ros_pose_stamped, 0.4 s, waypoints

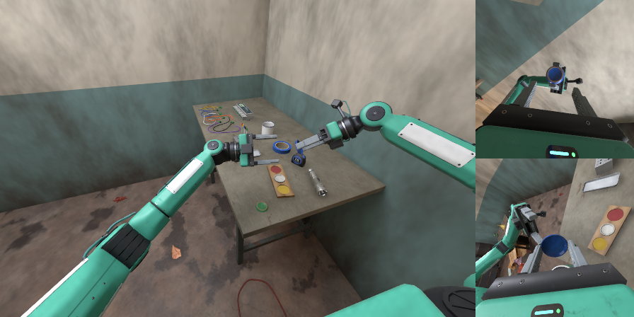R 558 -372 1113, 39 70 -60, 45 -72 -54, 53. L 585 -282 1102, -28 -95 9, 68 -14 72, 74. Camera 138 -26 1444, 76 -21 -61, -27 -96 0
right_pose: {position: {x: 0.5576, y: -0.3725, z: 1.1126}, orientation: {x: -0.884, y: -0.144, z: -0.277, w: 0.348}}
right_gripper: {position: 0.0534}
left_pose: {position: {x: 0.5852, y: -0.2818, z: 1.1019}, orientation: {x: 0.655, y: 0.160, z: -0.372, w: 0.638}}
left_gripper: {position: 0.0742}

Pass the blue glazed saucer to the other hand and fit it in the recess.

right_pose: {position: {x: 0.6252, y: -0.3882, z: 1.0610}, orientation: {x: -0.939, y: -0.157, z: -0.182, w: 0.245}}
right_gripper: {position: 0.0455}
left_pose: {position: {x: 0.5995, y: -0.2487, z: 1.0951}, orientation: {x: 0.656, y: 0.159, z: -0.373, w: 0.637}}
